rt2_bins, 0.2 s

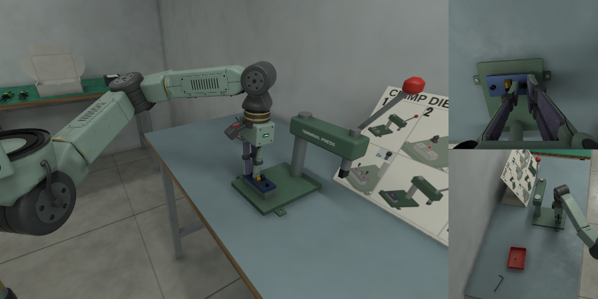R 673 -174 66, 0 0 -100, 39 92 0, 14. Base. Camera 211 -467 416, 67 58 -47, 65 -76 -1

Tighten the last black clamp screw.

0 128 128 128 128 128 213 225 128 128 128
